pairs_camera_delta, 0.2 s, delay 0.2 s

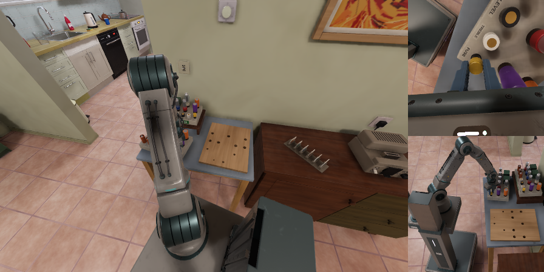R -148 77 868, 0 69 73, -31 -69 65, 22. Base. Head -67 47. Camera 772, 0 -68 -73

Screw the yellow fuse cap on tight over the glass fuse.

position x=+0 y=+0 z=+1 rotation rx=+0.6 ry=+36.8 rz=+38.9 grip=-22 | base forward=+0 left=+0 turn_left=+0.0 | head pan=+0.1 tilt=+0.0
